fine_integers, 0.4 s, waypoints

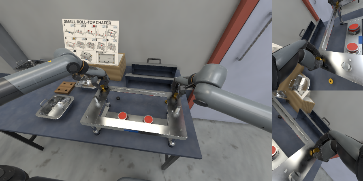R 531 -155 193, 2 1 -100, 96 28 2, 16, tips 14 29 123, 25 61 124, 6 63 125, -14 42 56. L 543 251 191, -1 2 -100, -68 73 2, 14, tips 22 -33 123, 25 -63 124, 6 -65 124, -14 -43 56. Base. Camera 130 10 603, 70 8 -71, 12 -99 0
53093,-15517,19340,18835,25012,277,1619,1374,2940,12341,2475,6077,12447,560,6341,12470,-1352,4236,5633,54313,25065,19075,11530,-29203,-296,1411,2154,-3297,12261,2493,-6255,12395,560,-6461,12382,-1359,-4316,5649,0,0,0

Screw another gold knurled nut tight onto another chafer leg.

53196,-15603,19344,18900,24956,256,1964,1319,2803,12352,2477,6205,12470,560,6461,12492,-1341,4235,5628,54362,24975,19073,11425,-29229,-309,1735,2172,-3156,12267,2495,-6374,12399,560,-6563,12383,-1351,-4333,5655,1,0,-3
